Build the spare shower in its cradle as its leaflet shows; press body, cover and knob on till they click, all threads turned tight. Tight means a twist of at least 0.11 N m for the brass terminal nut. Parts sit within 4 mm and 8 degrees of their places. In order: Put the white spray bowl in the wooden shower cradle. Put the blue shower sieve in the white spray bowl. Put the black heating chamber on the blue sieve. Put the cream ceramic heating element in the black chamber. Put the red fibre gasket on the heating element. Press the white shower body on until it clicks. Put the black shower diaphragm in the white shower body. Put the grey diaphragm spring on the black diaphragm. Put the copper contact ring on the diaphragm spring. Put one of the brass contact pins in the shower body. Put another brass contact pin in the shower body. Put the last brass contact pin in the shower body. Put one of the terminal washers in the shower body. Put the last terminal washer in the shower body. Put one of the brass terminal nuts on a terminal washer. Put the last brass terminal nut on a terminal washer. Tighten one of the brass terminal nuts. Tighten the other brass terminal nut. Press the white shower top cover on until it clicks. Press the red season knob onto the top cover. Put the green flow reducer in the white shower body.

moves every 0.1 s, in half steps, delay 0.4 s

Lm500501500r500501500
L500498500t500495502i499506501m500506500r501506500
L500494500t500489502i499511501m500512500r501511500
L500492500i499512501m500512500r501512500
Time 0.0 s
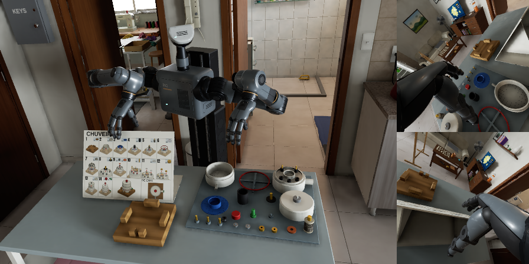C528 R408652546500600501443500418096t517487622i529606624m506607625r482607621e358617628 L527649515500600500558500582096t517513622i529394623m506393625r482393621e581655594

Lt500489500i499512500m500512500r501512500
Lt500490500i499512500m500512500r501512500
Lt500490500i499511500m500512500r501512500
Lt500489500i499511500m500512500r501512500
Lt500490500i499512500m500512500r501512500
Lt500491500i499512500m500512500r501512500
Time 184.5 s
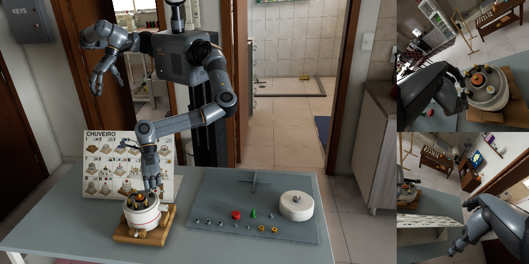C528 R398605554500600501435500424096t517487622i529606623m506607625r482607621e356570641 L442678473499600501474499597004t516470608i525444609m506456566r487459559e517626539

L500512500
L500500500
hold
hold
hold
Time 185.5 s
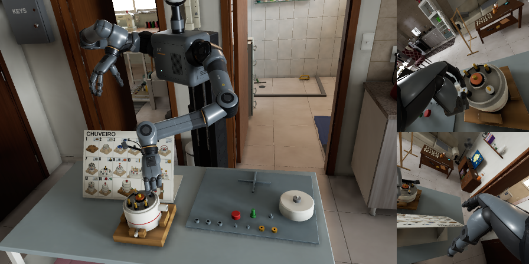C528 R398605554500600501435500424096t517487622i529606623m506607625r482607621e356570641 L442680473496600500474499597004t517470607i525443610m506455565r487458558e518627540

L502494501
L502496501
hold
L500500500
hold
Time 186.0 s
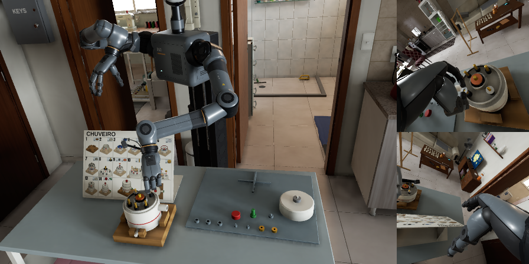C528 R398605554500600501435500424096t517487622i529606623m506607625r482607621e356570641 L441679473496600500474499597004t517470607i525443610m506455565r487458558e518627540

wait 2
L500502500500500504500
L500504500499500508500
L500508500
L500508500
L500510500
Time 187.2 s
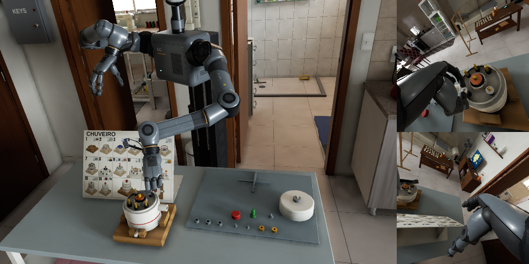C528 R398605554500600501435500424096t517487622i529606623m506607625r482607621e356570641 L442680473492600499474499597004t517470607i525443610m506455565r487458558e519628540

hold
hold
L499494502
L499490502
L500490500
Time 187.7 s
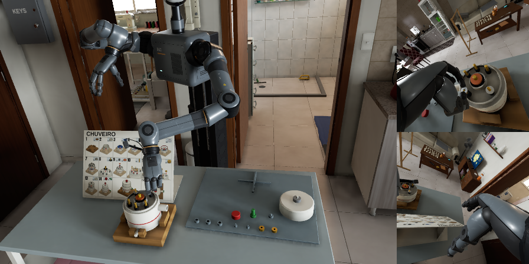C528 R398605554500600501435500424096t517487622i529606623m506607625r482607621e356570641 L442680473492600499474499597004t517470607i525443610m506455565r487458558e519628541

L500494500
hold
hold
hold
L502500501497500503500
L502502501491498505500
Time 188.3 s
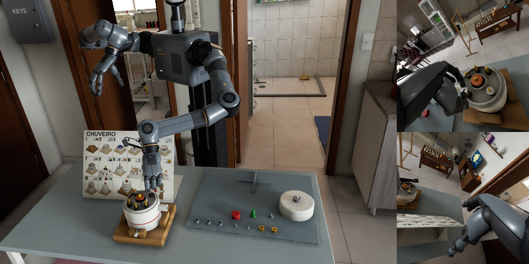C528 R398605554500600501435500424096t517487622i529606623m506607625r482607621e356570641 L441678473492600499474499597004t517470607i525443610m506455565r487458558e519627540

L501506503491498505500
L499510502t501497499i500504497
L500512500
L500512500
L499512502
L499512502
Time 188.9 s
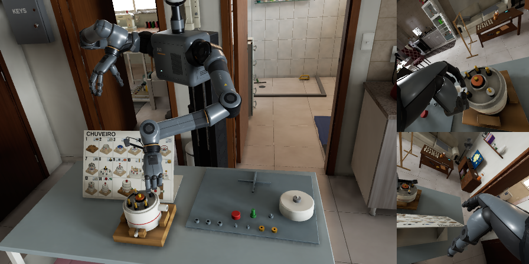C528 R398605554500600501435500424096t517487622i529606623m506607625r482607621e356570641 L441679473489599495474502596004t517470607i525443610m506455565r487458558e521628541

L499512502
hold
hold
hold
Lt501498499i500502499
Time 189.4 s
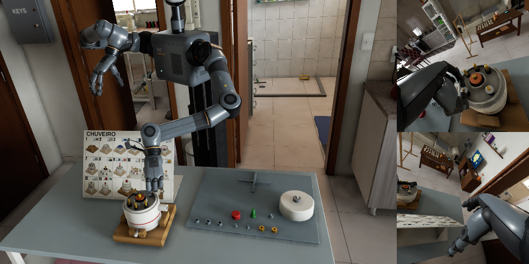C528 R398605554500600501435500424096t517487622i529606623m506607625r482607621e356570641 L442682473489599495474502596004t517470607i525444609m506455565r487458558e521629542

Lt500499500i500501500
Lt500501500i500499500
Lt500502500i500498500
L500500500t500503500i500497500
Lt500504500i500497500
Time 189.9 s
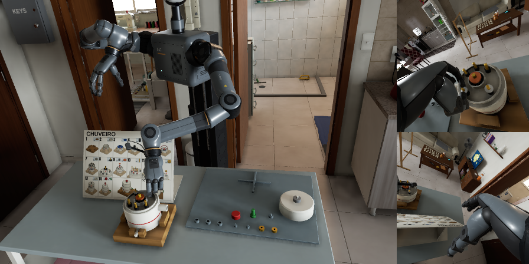C528 R398605554500600501435500424096t517487622i529606623m506607625r482607621e356570640 L442683473489599495474502596004t517470607i525443609m506455565r487458558e521630542

Lt500502500i500494500m500501503r500501503
Lt500499500m500500506r500501505
Lm500501507r500502506
Lm500500506r500501505
Lm500500504r500500504
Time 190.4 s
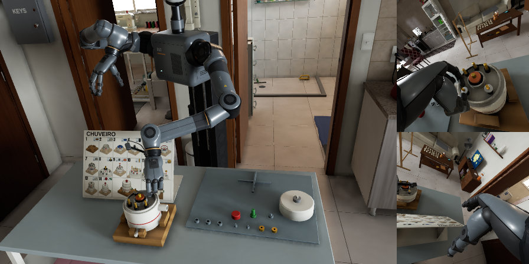C528 R398605554500600501435500424096t517487622i529606623m506607625r482607621e356570641 L441683473489599495474502596009t517473607i525440609m506455565r487458558e521630542

hold
hold
L500480500m500500501r500500501
L504458500t500503500i500497499
L520444498500502500500t500504500i500496499
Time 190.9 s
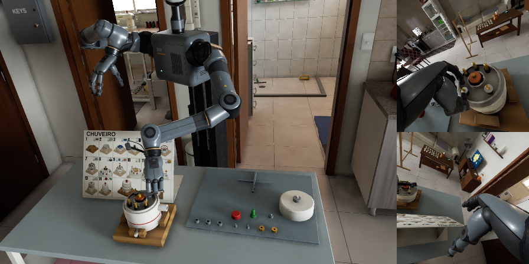C528 R398605554500600501435500424096t517487622i529606623m506607625r482607621e356570641 L441683473489599495474502596010t517472607i526436609m506456574r487460566e521630542

L544446494i500496500e543468496
L569474490501502498500e557468504
L590508485502502496500e565476516
L598528482502502496500e566478523
L601532481502502496500e564474524
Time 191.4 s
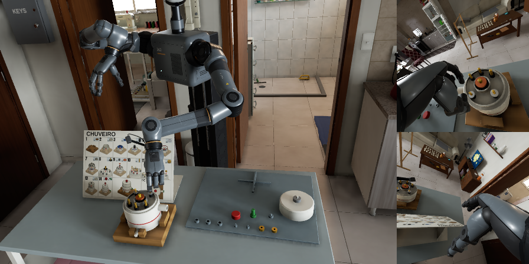C528 R397605554500600501435500424096t517487622i529606623m506607625r482607621e356570641 L444674472489599495474502597014t517475607i526433608m506456575r487459567e523627541

L598530482502504496500e559472524
L597530484502504496500e553472524
L597530484502502496500e547470524
L599530485502502496500
L598530482
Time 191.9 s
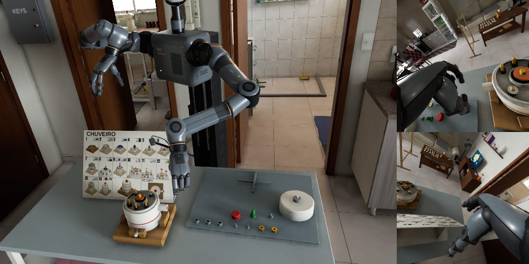C528 R398605554500600501435500424096t517487622i529606623m506607625r482607621e356570641 L469677468492600496476502597016t517476607i526431609m506456575r487459567e540620545

L598530482502502496500
L598530482502502496500
L600530483502502496500
L600528483502502496500
L597530484e512486507
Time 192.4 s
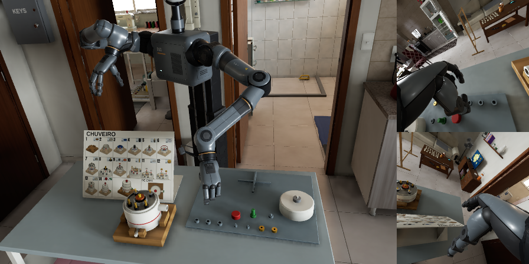C528 R398605554500600501435500424096t517487622i529606623m506607625r482607621e356570641 L496686463495600498479501598016t517476607i526431609m506456575r487459567e553612551

L597530484500502496500
L596530483
L591534484502502496500
L579538487502502496500
L554542490
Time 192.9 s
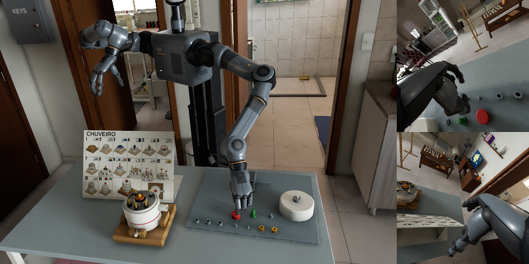C528 R398605554500600501435500424096t517487622i529606623m506607625r482607621e356570641 L523694458498600499481500598016t517476607i526431609m506456575r487459567e558608555

L528548494
L509540499
L500528500
L500516500
L500508500
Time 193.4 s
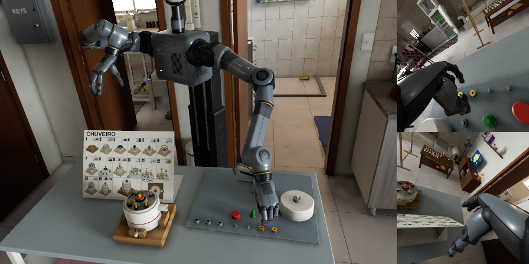C528 R398605554500600501435500424096t517487622i529606623m506607625r482607621e356570641 L544704454500600500483500599016t517476607i526431609m506456575r487459567e557611556

L499504502
hold
hold
hold
L494512498
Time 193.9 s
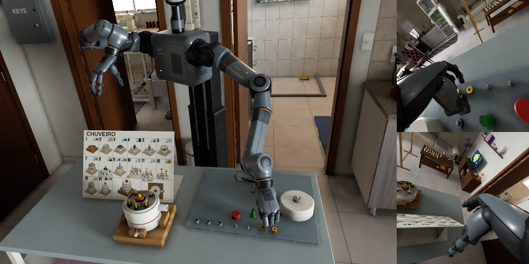C528 R398605554500600501435500424096t517487622i529606623m506607625r482607621e356570641 L544710454501600500483500599016t517476607i526431609m506456575r487459567e554617555

L489524495500502500500
L491528496
L497526497500500500500
L498516499
hold
hold
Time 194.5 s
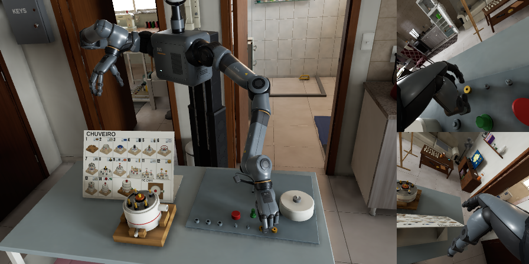C528 R398605554500600501435500424096t517487622i529606623m506607625r482607621e356570641 L543712454501600500483500599016t517476607i526431609m506456575r487459567e552620555

hold
hold
L500502500
hold
L500502500t500495500i499505500
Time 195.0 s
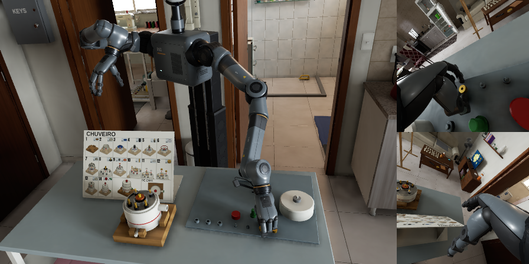C528 R398605554500600501435500424096t517487622i529606623m506607625r482607621e356570641 L542716453501600500483500599016t517476607i526431609m506456575r487459567e550623555

hold
Li499505500
Li499505500
Li499505500
Lt500499500i499505500
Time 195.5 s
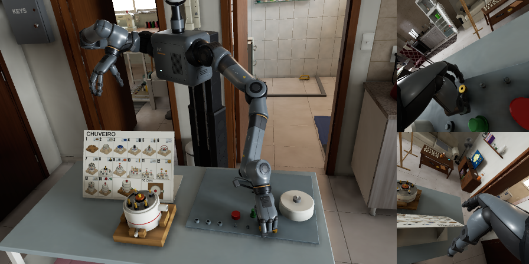C528 R398605554500600501435500424096t517487622i529606623m506607625r482607621e356570641 L542716453501600500483500599014t517475607i526432609m506456575r487459567e550623554

Lt500502500i500501500
Lt501499499i500501499m500500498r500500498
Lt501498499i500502498m500500497r500500497
Lt501496499i500503499m500500497
L500502500m500500497r500500497
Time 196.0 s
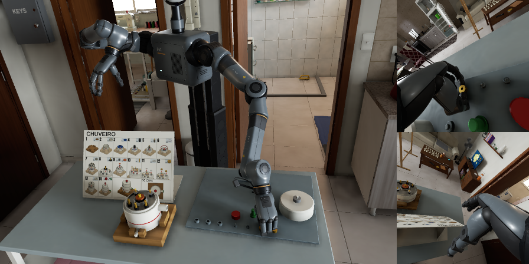C528 R398605554500600501435500424096t517487622i529606623m506607625r482607621e356570641 L542716453501600500483500599007t517471607i525440609m506456575r487459567e550623554

Li500503499m500500497r500500497
Li500503499m500500497r500500497
L500496500t500496499m500500497r500500497
L500490500
L500480500i500504499m500500497r500499498
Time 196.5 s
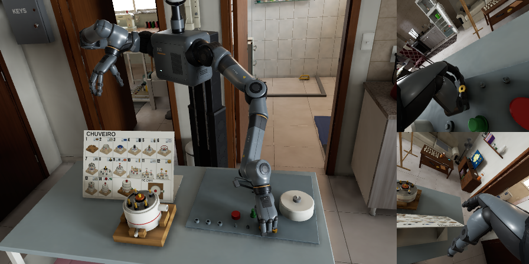C528 R398605554500600501435500424096t517487622i529606623m506607625r482607621e356570641 L542716453501600500483500599006t517471607i525440608m506456571r487459564e550623554

L499470502
L492456503500502500500
L476444505500508500500
L451442508500516500500
L423454514500526500500
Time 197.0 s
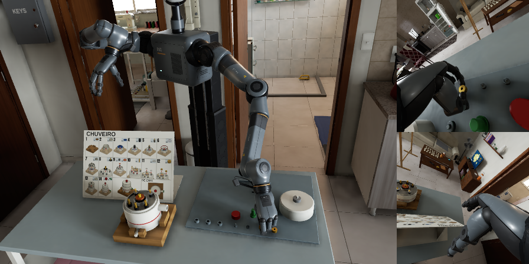C528 R398605554500600501435500424096t517487622i529606623m506607625r482607621e356570641 L542714453501600500483500599006t517470607i525440609m506456567r487459559e551622555

L404466517502532501500
L398468516502532501500
L398468516501532503500
L399468519501532503500e493476484
L399468519500532500500e490478483
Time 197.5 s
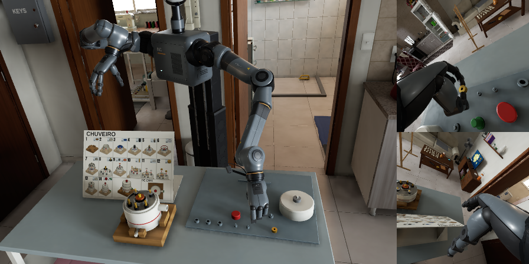C528 R398605554500600501435500424096t517487622i529606623m506607625r482607621e356570640 L532701455501600499495501600005t517470607i525440609m506456565r487458559e557611555

L399468519500532500500
L399468519501534503500
L400466517501534503500
L400466517500532500500
L399468519500532500500
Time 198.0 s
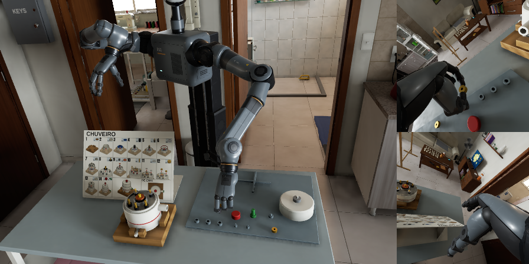C528 R398605554500600501435500424096t517487622i529606623m506607625r482607621e356570641 L505693460500600500525500597005t517470607i525440609m506456565r487458559e555606552

L397468518501532503500
L399468519501532503500
L402466518500532500500
L400468517500534500500
L398466516500534500500
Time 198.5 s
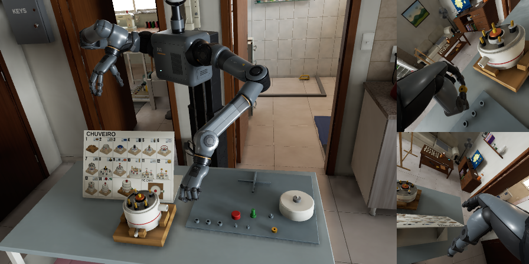C528 R398605554500600501435500424096t517487622i529606623m506607625r482607621e356570641 L477684465500600500553500585005t517470607i525440609m506456565r487458559e549605546

L400466517499532502500
L402468518499532502500
L406474518502532501500
L423490514502526501500
L447518508499516502500
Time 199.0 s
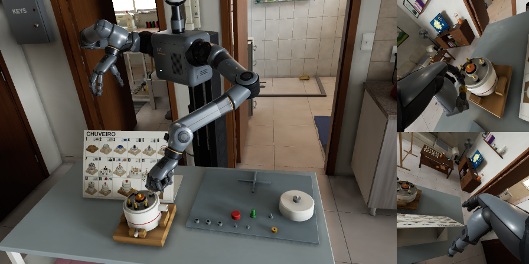C528 R398605554500600501435500424096t517487622i529606623m506607625r482607621e356570640 L449676470499600501577500564005t517470607i525440609m506456565r487458559e538608539

L474532505
L493530501500502500500
L500522500
L502512501
L499508502
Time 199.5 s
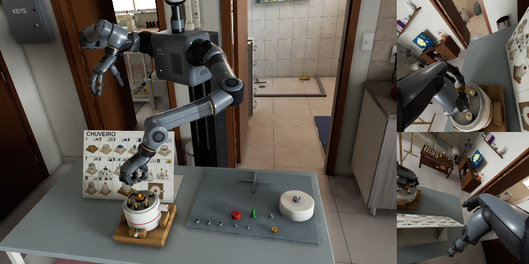C528 R397605554500600501435500424096t517487622i529606623m506607625r482607621e356570641 L427673474499600502590500543005t517470607i525440609m506456565r487458559e522612534

hold
L500500500
hold
hold
hold
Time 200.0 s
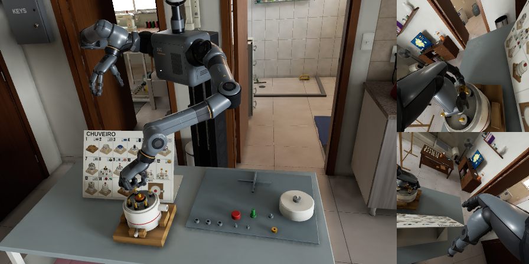C528 R398605554500600501435500424096t517487622i529606623m506607625r482607621e356570641 L426678475499600502591500542005t517470607i525440609m506456565r487458559e520615534

hold
L500504500497500501500
L502508501t502497500i500505498r500499499e503496499
L502510501
L500510500
L499512502
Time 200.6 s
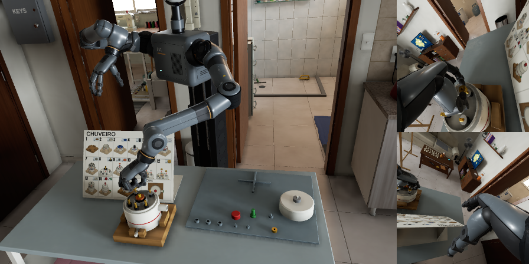C528 R398605554500600501435500424096t517487622i529606623m506607625r482607621e356570641 L426678474499600501591501542005t517470607i525440609m506456565r487458559e520615534

L500510500
L500510500
hold
hold
L500504500
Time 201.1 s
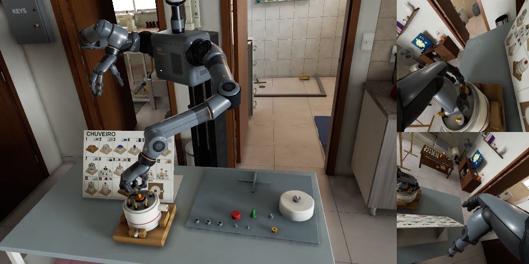C528 R398605554500600501435500424096t517487622i529606623m506607625r482607621e356570641 L426681475498600501591501542006t517471608i525441609m506456565r486457558e520615535

hold
Lt500497499i500503498
Lt500499500i500501500
Lt500501500i500499500
hold
Lt500502500i500498500
Lt500503500i500498500
Lt500504500i500497500
Lt500501500i500496500m500500502r500501502
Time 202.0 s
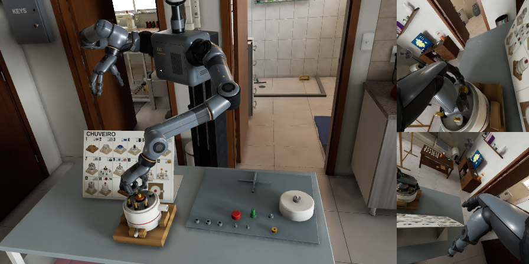C528 R398605554500600501435500424096t517487622i529606623m506607625r482607621e356570641 L426682475498600500591501542007t517471608i525441609m506456565r486457558e520616535

Lt500498500m500500505r500501505
Lm500500506r500501505
Lm500500506r500501505
Lm500500504r500501504
Lm500500503r500501503
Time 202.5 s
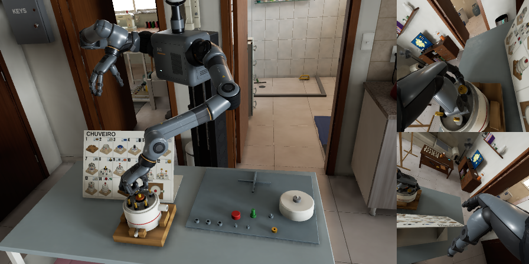C528 R398605554500600501435500424096t517487622i529606623m506607625r482607621e356570641 L426683475498600500591501542013t517475608i525437609m506456566r487458558e520616535

L500496500
L500480500
L502458501t500502500i500497500
L511436500500498500500t500503500i500496500
L522426498500496500500
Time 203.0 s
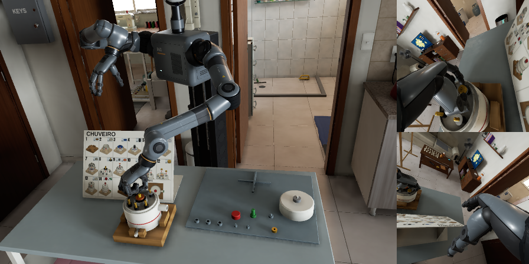C528 R398605554500600501435500424096t517487622i529606623m506607625r482607621e356570641 L426683475498600500591501542011t517473608i526435609m506456574r487460566e520616535

L551452493500484500500
L579488487501470498500
L597514486503464499500
L602526484502464501500
L605530483500462500500
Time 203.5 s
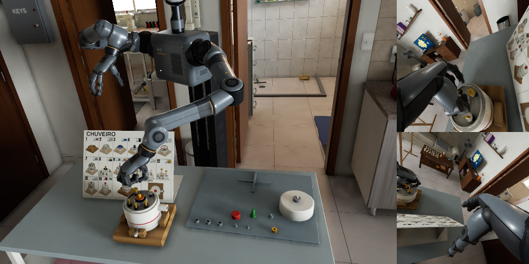C528 R398605554500600501435500424096t517487622i529606623m506607625r482607621e356570641 L428670474498600500590502544015t517475608i526432609m506456575r487460566e524610534

L606530483501462498500
L604528484501464498500
L602528484500464500500e539478525
L605530483500464500500
L605530483501464498500
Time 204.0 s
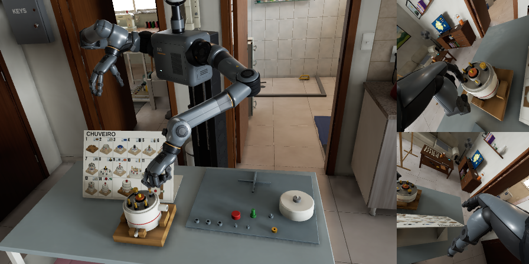C528 R398605554500600501435500424096t517487622i529606623m506607625r482607621e356570641 L454673470498600500571501570016t517476608i526431609m506456575r487460566e541605540

L606530483501462498500
L605528483500462500500
L606530483500462500500
L605530483499464497500
L605530483499464497500
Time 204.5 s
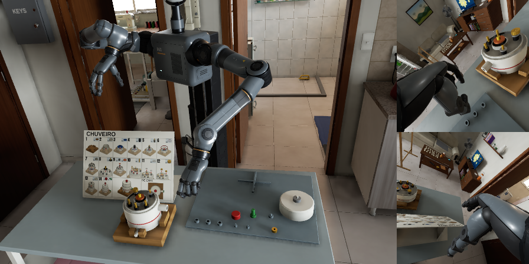C528 R398605554500600501435500424096t517487622i529606623m506607625r482607621e356570641 L482680465499600500544500590016t517476608i526431609m506456575r487460566e552600547

L605528483501464498500
L605528483501462498500e507510509
L605528483500462500500e503514508
L604530484500464500500e501520507
L605528483501464498500
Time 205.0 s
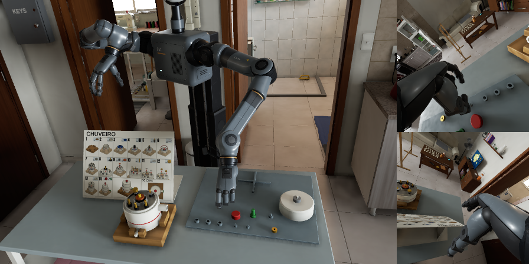C528 R398605554500600501435500424096t517487622i529606623m506607625r482607621e356570641 L511688460500600500510501599016t517476608i526431609m506456575r487460566e558600553

L597530484499464497500
L589532485499466497500
L562542491501476498500
L535548493500488500500
L514544497
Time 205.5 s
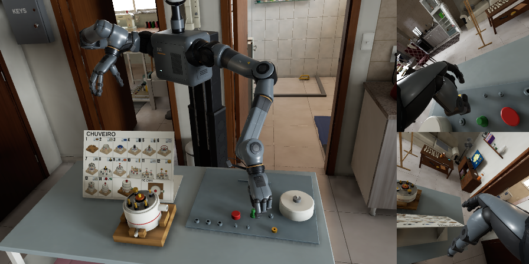C528 R398605554500600501435500424096t517487622i529606623m506607625r482607621e356570641 L540696455500600500475500597016t517476608i526431609m506456575r487460566e558605555

L504532500
L500518500
L498510499
L500504500
hold
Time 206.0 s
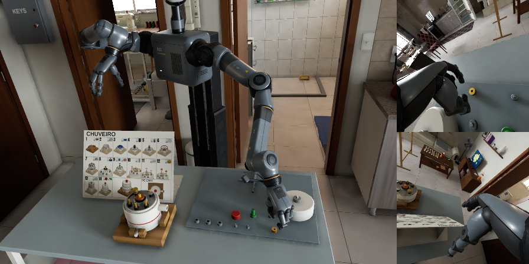C528 R398605554500600501435500424096t517487622i529606623m506607625r482607621e356570641 L555707452500600501458499591016t517476608i526431609m506456575r487460566e553616554

hold
hold
L493512495
L490524492
L492530492
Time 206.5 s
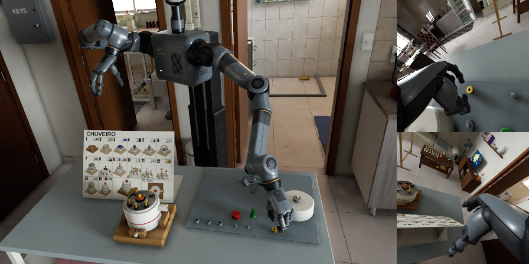C528 R398605554500600501435500424096t517487622i529606623m506607625r482607621e356570641 L555710452501600500458500591016t517476608i526431609m506456575r487460566e552619554

L497526497
L500516500
hold
hold
hold
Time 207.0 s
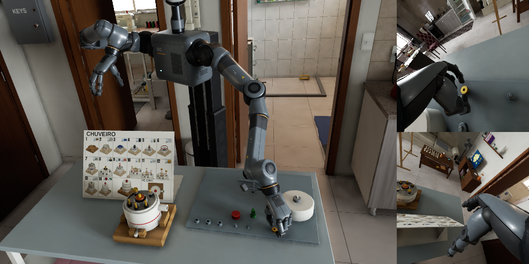C528 R398605554500600501435500424096t517487622i529606623m506607625r482607621e356570641 L553715451500600500458500591016t517476608i526431609m506456575r487460566e548623552

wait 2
L500502500t500497500i500503500
Lt500495500i499505500
hold
Li499505500
Li499505500
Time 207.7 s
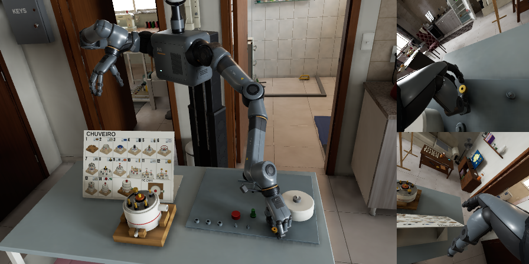C528 R398605554500600501435500424096t517487622i529606623m506607625r482607621e356570641 L554716451501600500458500591016t517476608i526431609m506456575r487460566e546624552

L500502500t500499500i499505500
L500504500t500501500i500501500
Lt501500499i500501499m500500499
L499502502t501498499i500502499m500500497r500500497
Li500502499
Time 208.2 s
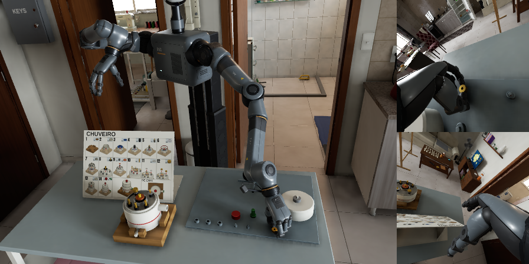C528 R398605554500600501435500424096t517487622i529606623m506607625r482607621e356570641 L554716451501600500458500591007t517471608i525439609m506456575r487460566e546624552

Lt500497499i500504499m500500497r500500497
Lt500497499m500500497r500500497
Lm500500497r500500497
L500498500t500497499m500500497r500500497
L500492500i500504499m500500497r500499498
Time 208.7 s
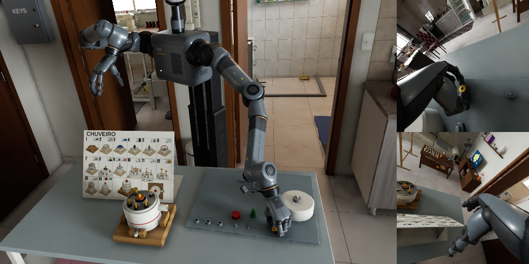C528 R398605554500600501435500424096t517487622i529606623m506607625r482607621e356570641 L553716451501600500458500591007t518471607i525440608m506456572r487460564e546624552

L500484500
L500472500t501497499m500500498r500499499
L497460501
L479448504
L457442510500502500500
